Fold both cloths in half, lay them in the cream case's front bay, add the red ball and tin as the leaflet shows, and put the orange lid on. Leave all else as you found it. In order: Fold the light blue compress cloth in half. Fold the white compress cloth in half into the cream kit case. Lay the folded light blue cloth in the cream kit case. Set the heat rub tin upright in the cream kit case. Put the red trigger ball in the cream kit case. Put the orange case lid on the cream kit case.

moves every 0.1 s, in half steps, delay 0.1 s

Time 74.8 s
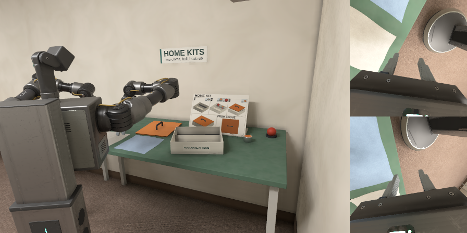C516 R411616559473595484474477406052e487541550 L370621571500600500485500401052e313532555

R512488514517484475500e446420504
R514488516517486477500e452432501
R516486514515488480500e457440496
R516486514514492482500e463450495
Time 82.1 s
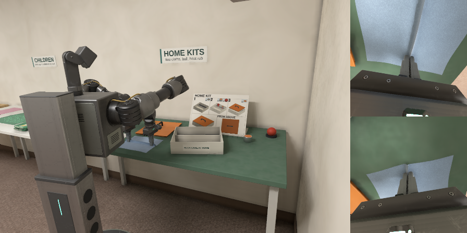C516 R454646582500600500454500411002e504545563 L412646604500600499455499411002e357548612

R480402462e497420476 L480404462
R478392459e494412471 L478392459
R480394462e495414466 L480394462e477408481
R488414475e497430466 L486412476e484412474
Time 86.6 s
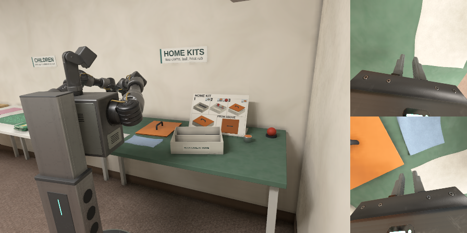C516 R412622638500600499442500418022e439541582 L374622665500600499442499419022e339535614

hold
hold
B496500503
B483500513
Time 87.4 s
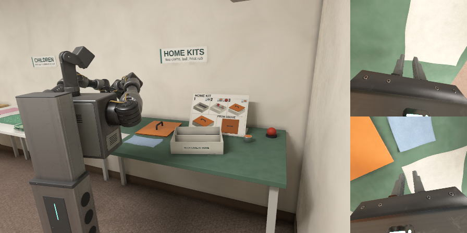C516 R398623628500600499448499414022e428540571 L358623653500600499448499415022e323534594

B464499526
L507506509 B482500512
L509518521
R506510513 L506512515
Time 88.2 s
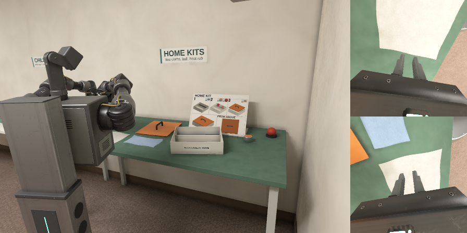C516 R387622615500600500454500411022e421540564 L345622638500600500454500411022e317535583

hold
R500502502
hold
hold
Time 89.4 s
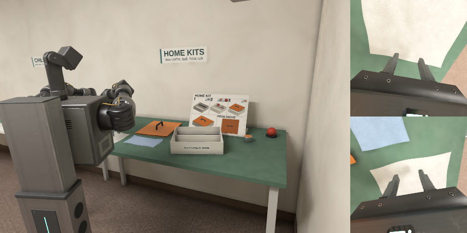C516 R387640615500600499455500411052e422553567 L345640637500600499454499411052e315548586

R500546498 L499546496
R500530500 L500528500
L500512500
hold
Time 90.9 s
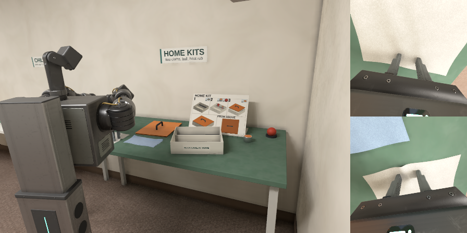C516 R387647615500600500454500411039e422557567 L345647637499600500454500411039e316552587

hold
R500508502498500500493 L498508500500500500493
hold
R500508500500498500493 L500508502498500500493
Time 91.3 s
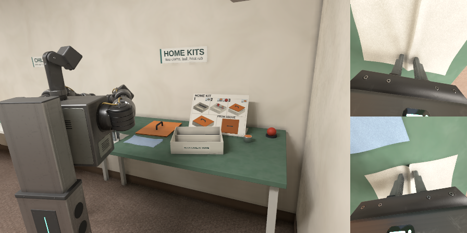C516 R387647615500600500454500411027e421557567 L345647636499600500454500411026e316552587

hold
R500508498498500500493 L500508502500500498493
hold
R500508500498500500494 L498508500500500500495
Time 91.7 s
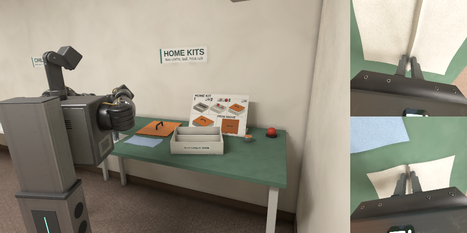C516 R387647615500600500454500411014e421557567 L345647637500600500454500411013e315552587

hold
R500508500500500500497 L500508502498500500497
hold
R500508502500500500497 L500508502500500500497
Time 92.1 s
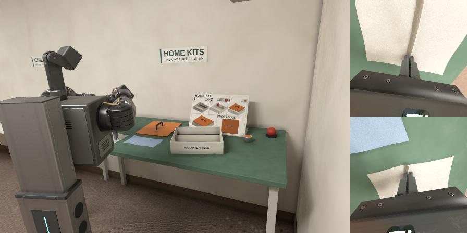C516 R387647615500600500454500411002e421557567 L345647636500600500454500411002e316552587

L500508502500500500500
hold
hold
hold
R498482498 L499482496
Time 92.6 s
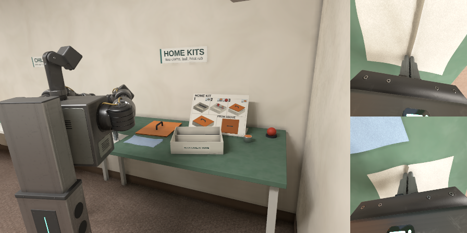C516 R387647615500600500454500411002e421557567 L345647636500600500455500411002e316552587

R495452495 L497452492
R492412489 L494412487
R489386481 L493388481
R489376479e506412483 L493376479
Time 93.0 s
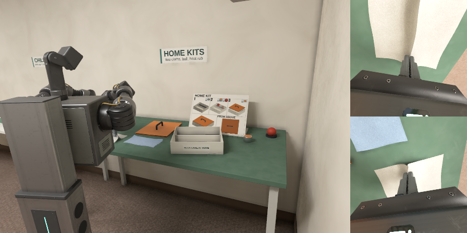C516 R386634613500600500454500411002e424547566 L344634635500600500454500411002e311542585

R491376481e501410478 L493376479
R497378480e504402471 L497378478
R505384479498498500500e510410470 L503382475498498500500
R524406482498488500500e522424473 L515404464498488500500
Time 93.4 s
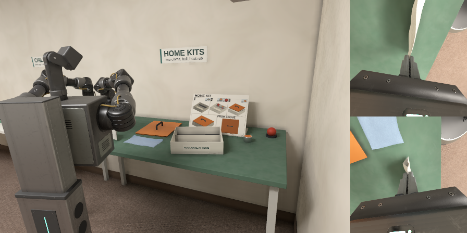C516 R385611610500600500455500411002e424530561 L343611631500600500455500411002e308526580

R543432488498476500500 L525432452498476500500
R558460498498464500500 L536462442498464500500
R563476503500458500500 L542476441500458500500e492476487
R567486503500456500500 L549486436500456500500e500476488
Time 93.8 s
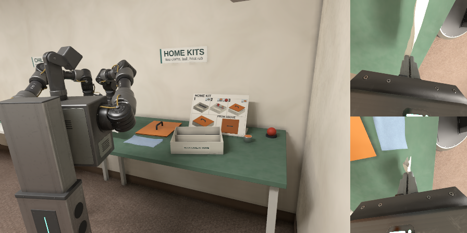C516 R394601608500600499473499404002e432521558 L349601621500600500473500404002e307520576

R567488501500456500500 L555488432500456500500e509480491
R569490500500458500500 L563490430498458500500e517480490
R567492503500458500500 L563490432498456500500e523480489
R565490503500458500500e545486491 L565492432498456500500
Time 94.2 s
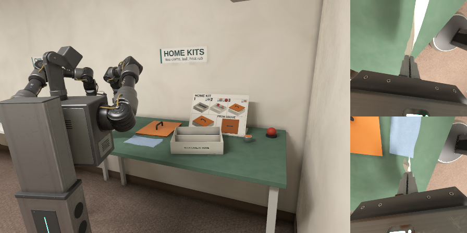C516 R407599609500600499501499400002e442517557 L360599608500600500501500400002e310515574

R561490501500456500500 L569492432500456500500
R559490500500456500500 L571490431500456498500e541484488
R555490500500456498500 L573490431500456498500e546480485
R553490501500458500500 L571490433500458500500
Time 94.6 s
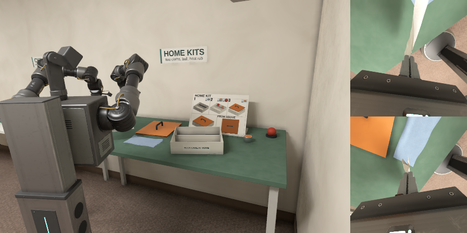C516 R418597609500600499529499404002e449514554 L373597596500600500529500404002e317512572

R546492499500460500500 L572492437500460500500
R538494499500468500500 L560494451498466500500
R526494500500476500500 L547496465498474500500
R516498500500486500500 L525498480
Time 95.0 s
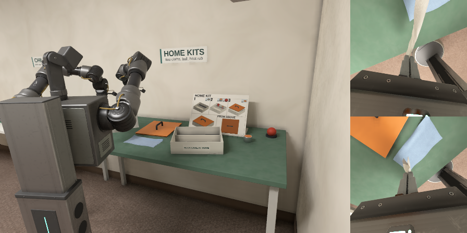C516 R426596609500600499549499413002e453511552 L385596586500600500550500413002e326512571

L509498491500494498500
R500500498
hold
hold
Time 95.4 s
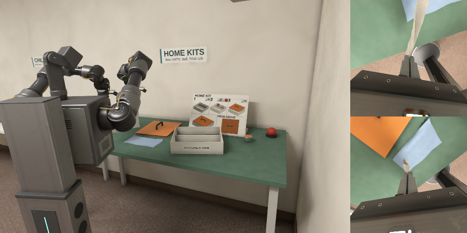C516 R426596609500600499552499414002e454511552 L386596585501600499552499415002e326512571

hold
B500500499
L500500500 B500500495
B500500486
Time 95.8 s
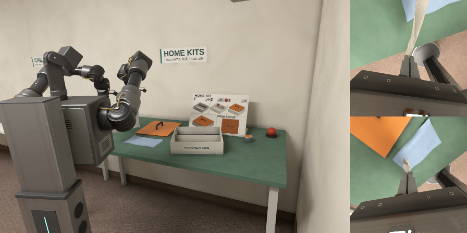C516 R427596609500600499551499414002e454511552 L386596585501600499552499414002e327512571

B500500475
R504500499 L504500499 B500500465
B500500456
R504500499 B500500448
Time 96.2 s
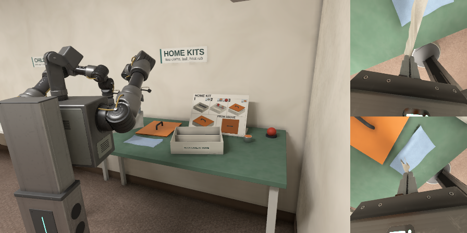C516 R440596603500600499543499410002e462511544 L397596583501600499544499410002e336512575

L502500498 B500500440
R502500498 B500500433
B500500428
B500500422
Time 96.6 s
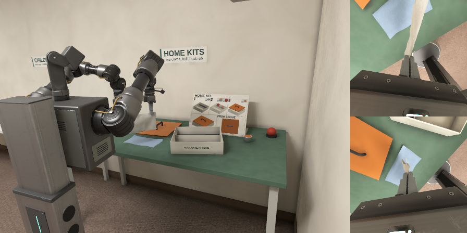C516 R464596588500600499526499403002e475511526 L419596576500600499526499404002e357512580

R502498498 B500500418
L500500500500502500500 B500500414
B501500414
B501500413
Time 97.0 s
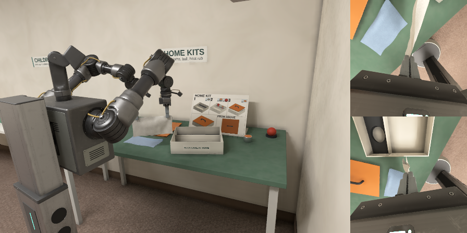C516 R491596563500600499502499400002e486511500 L444596562500600499502499400002e385512580

L500498498 B500500415
B500500416
B500500420
R498498500500502498500 B500500423
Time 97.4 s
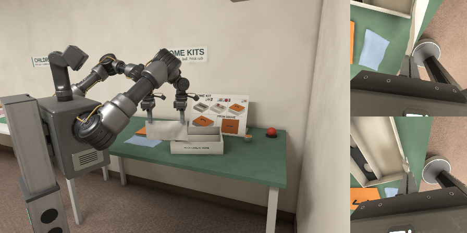C516 R511596532500600499479499402002e491511472 L465596543500600499478499402002e412512574

B500500431
B501500436
L498500502 B500500443
R498500502 B500500451
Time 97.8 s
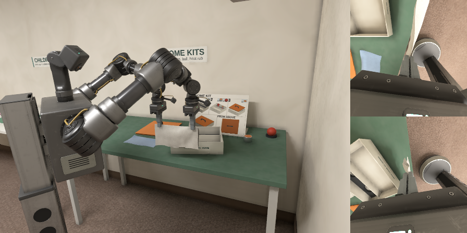C516 R521596506500600499460499408002e490511450 L478596524500600499460499408002e431512565

B500500461
L498500502 B500500470
R499500504 B500500480
R499500504500498500500 L499500504 B500500490
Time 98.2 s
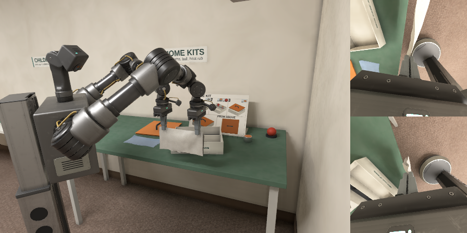C516 R523596492500600499452500412002e488511440 L482596515500600499452499412002e440512559

R499498504 B505500501
B515500514
R501500504 B529501526
R505506507 L505504507500498500500 B542502537
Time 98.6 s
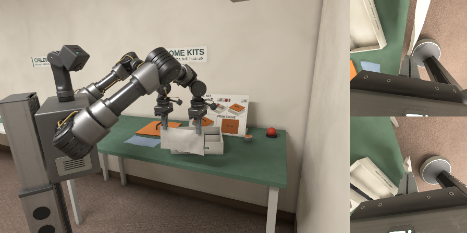C516 R527595499501600500456500410002e494511446 L485595520500600500455500411002e442512564

R507508509498500502500 B553502545
B561503552
R501500504 B565503556
B567504559
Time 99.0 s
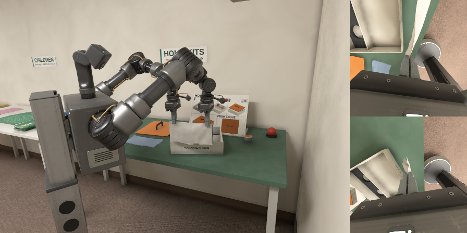C516 R542596532499600499469499405002e517511475 L498596547500600500469500405002e448512583

B564503556
L498500502 B558503551
B549502543
B537502533
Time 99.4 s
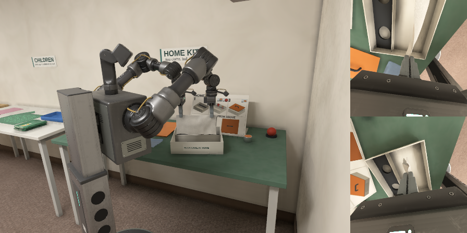C516 R552596568499600499483499401002e535511507 L506596576500600499483499401002e451512604

R497496492 B524501520
B510501508
R499496490 L499496492
hold
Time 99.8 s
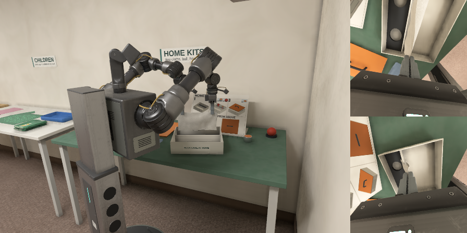C516 R554596576500600499486499401002e540511514 L508596582500600499487499401002e452512609

L499498496
hold
hold
hold
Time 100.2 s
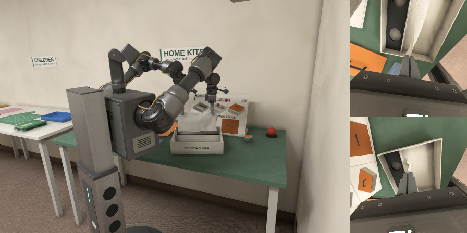C516 R554596576500600499487499401002e540511515 L508596582500600500487500401002e452512609

hold
hold
hold
hold
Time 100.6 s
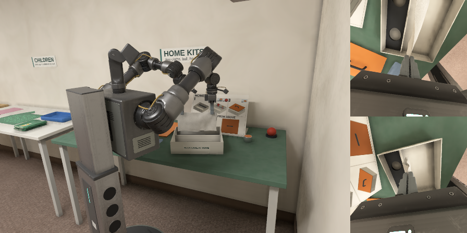C516 R554596576500600499487499401002e540511515 L507596582500600500487500401002e452512609

B500500500
hold
hold
hold
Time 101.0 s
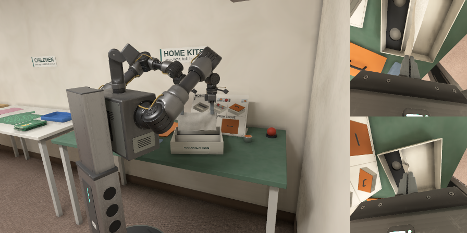C516 R554596576500600499487499401002e540511515 L507596582500600500487500401002e452512609

hold
hold
hold
hold
